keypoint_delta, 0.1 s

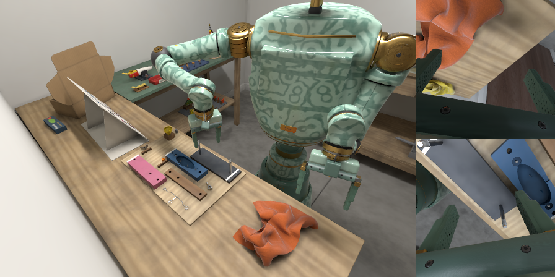R -42 544 665, 1 100 0, -96 1 -30, 76. L 276 534 387, -20 91 -37, 88 0 -48, 110. Base. Camera 677, -4 62 78, 100 7 0

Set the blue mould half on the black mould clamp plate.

R486502498505500464498501538 L500500500 B500500500
